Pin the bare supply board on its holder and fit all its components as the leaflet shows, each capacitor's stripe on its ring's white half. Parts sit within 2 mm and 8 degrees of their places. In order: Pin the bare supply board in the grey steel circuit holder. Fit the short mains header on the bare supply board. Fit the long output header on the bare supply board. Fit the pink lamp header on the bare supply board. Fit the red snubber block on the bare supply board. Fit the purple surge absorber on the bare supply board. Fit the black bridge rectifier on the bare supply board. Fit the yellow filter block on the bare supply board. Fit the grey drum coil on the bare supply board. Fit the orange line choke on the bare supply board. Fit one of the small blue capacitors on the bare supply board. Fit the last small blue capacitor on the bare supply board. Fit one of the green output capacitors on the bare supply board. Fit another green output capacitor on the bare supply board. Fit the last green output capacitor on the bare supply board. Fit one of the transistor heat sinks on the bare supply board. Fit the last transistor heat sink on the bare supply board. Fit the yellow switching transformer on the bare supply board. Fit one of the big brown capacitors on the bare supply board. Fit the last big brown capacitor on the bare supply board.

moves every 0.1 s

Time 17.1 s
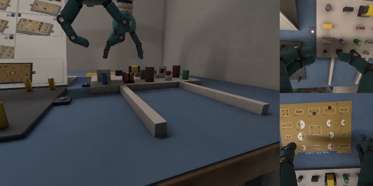C515 R486500391493595529595498532126t500425646i512574647m488574647e539441318 L481497330508600503594492533043t500531630i512471631m488471631e412453294 E489515

R488518515508501501500
R496516506504500500500
R499509501502500500500
hold
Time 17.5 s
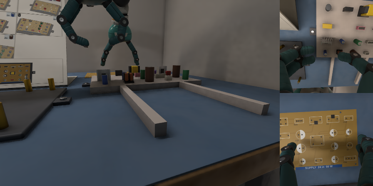C515 R483506395492593536595496531126t500425646i512574647m488574647e536444318 L481497330508600503594492533043t500531630i512471631m488471631e412453294 E489515

hold
R500500500
R500502500
R500507500
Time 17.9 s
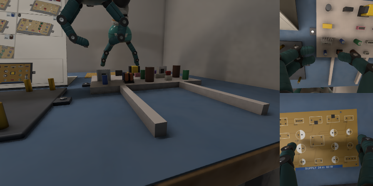C515 R483507395492593537595496531126t500425646i512574647m488574647e536444318 L481497330508600503594492533043t500531630i512471631m488471631e412453294 E489515

R499513500
R499516500
R500517500
R500515500
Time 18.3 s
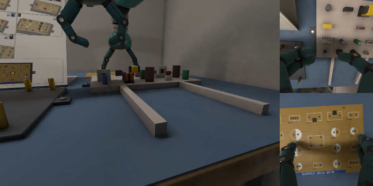C515 R482514396492593537595496531126t500425646i512574647m488574647e536447319 L481497330508600503594492533043t500531630i512471631m488471631e412453294 E489515

R500512500
R500507500
R500505499
hold
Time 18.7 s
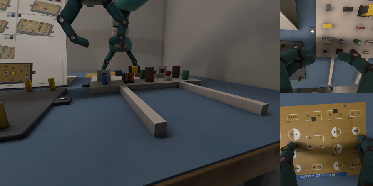C515 R482516396491592537595496531126t500424645i512574647m488574647e537448320 L481497330508600503594492533043t500531630i512471631m488471631e412453294 E489515

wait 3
R502506499
R507506498t500501501
R513506497
R518505496
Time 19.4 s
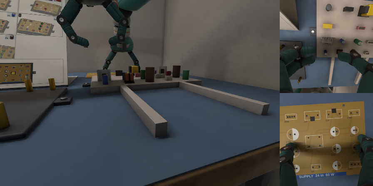C515 R485516395492592537595496531126t500422645i512574647m488575646e540446320 L481497330508600503594492533043t500531630i512471631m488471631e412453294 E489515

R520505496t500504502
R522505496t500505502
R522505496t500506502m500499501
R522505496t500506502m500498501
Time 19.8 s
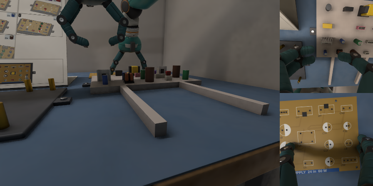C515 R492516394491592537595496531126t500422645i512574647m488575646e548441320 L481497330508600503594492533043t500531630i512471631m488471631e412453294 E489515

R521506496t500507502
R521506496m500497501
R520506496t500507502m500496501
R517506497t500508503
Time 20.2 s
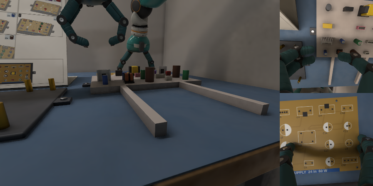C515 R501516392491592537595497531126t500423644i512574647m488576646e556438320 L481497330508600503594492533043t500531630i512471631m488471631e412453294 E489515

R512506498m500495502
R507506499t500509503
hold
Rt500509504m500494503
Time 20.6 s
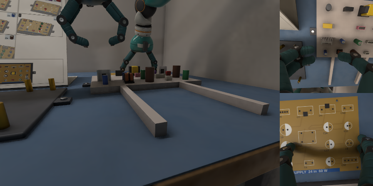C515 R503516391491592537595497531126t500423644i512574647m488576646e558437319 L481497330508600503594492533043t500531630i512471631m488471631e412453294 E489515

Rt500509504
R503501500t500510504m500493503
R503492500t500510504e505500500
R502484500500500499500m500494502e505497499
R500479500t500500501m500500499e504494497
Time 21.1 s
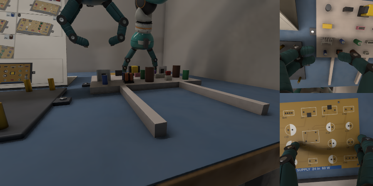C515 R504514391492593536595496531124t500431648i512574647m488571648e560437319 L481497330508600503594492533043t500531630i512471631m488471631e412453294 E489515

R499482500t500494498m500503499
Rt500493497m500504498
R500498501m500503499
hold
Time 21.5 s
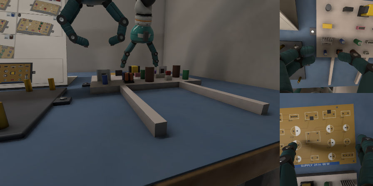C515 R504508391492593537595496531126t500426646i512574647m488573647e560435318 L481497330508600503594492533043t500531630i512471631m488471631e412453294 E489515

hold
Rm500501500 Le499494498
Le500484496
Le501477494
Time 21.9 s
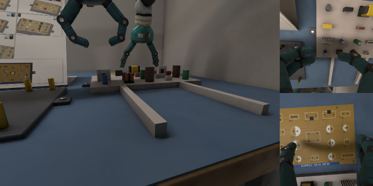C515 R504508391492593537595496531126t500425645i512574647m488574647e560435318 L481497330508600503594492533043t500531630i512471631m488471631e411450293 E489515

Le502475493
Le502475492
L500500500e503476492
Le503477491
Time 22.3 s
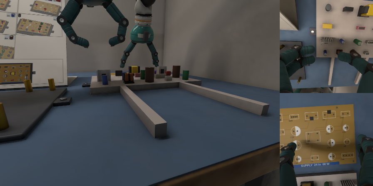C515 R504508391492593537595496531126t500425645i512574647m488574647e560435318 L481497330508600503594492533043t500531630i512471631m488471631e412439290 E489515

Le504483494
hold
hold
hold
hold
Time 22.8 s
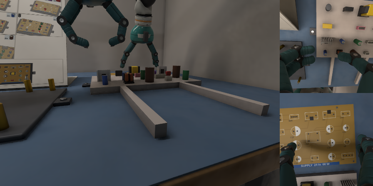C515 R504508391492593537595496531126t500425645i512574647m488574647e560436318 L481497330508600503594492533043t500531630i512471631m488471631e413435288 E489515

R500500499e494492496
Re489488494
Re490489494
Re489490495
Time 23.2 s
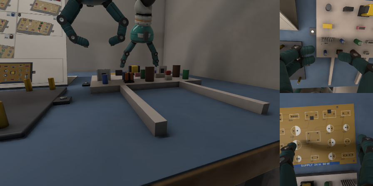C515 R504508391492593537595496531126t500425645i512574647m488574647e557431317 L481496330508600503594492533043t500531630i512471631m488471631e413434288 E489515

hold
hold
hold
hold
R503500500498500500500t500507500i500494500m500493500 L499501507
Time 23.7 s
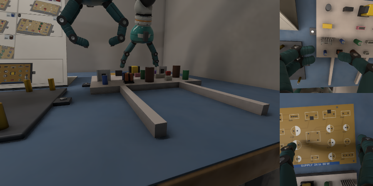C515 R504508391492593537595496531126t500425645i512574647m488574647e555430316 L481497330508600503594492533043t500531630i512471631m488471631e413435288 E489515

R507500500496499500500t500512500i500488500m500488500 L497502516
R512501500493499500500t500512500i500489500m500489500e512513507 L495503527
R516501500490499500500t500509499i500490499m500490499e514518509 L494504536
R520501500488499500500t500507500i500489500m500489500e511520510 L494505543
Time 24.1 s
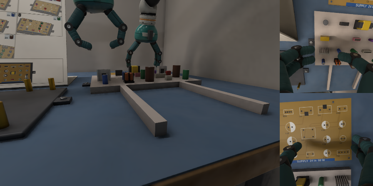C515 R508508390492595529595498532108t500437646i512562647m488562647e559435318 L479498339508600503594492533043t500531630i512471631m488471631e417438292 E489515

R521500500487499500500t500505500i500489500m500489500 L492505548
R522501500486499500500t500505500i500488500m500488500 L491506549
R520501499486499500500t500506500i500489498m500489498 L492507548
R517502499488499500500t500507500i500489494m500489494 L494512542501501499500
